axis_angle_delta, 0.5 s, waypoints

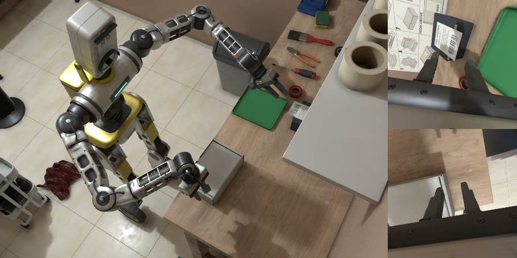R 537 -148 157, 24 -1 -97, -7 -100 0, 32. L 598 406 138, 78 -1 -62, -62 0 -78, 49. Base. Camera 901 -566 1560, -33 39 -86, 85 52 -9

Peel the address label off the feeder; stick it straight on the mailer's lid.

right rotation: -0.72 -0.08 0.68 0.2
left position: 1.9 0.0 -1.8; rotation: 0.47 0.39 0.79 0.1
base: 0.0 0.0 0.0
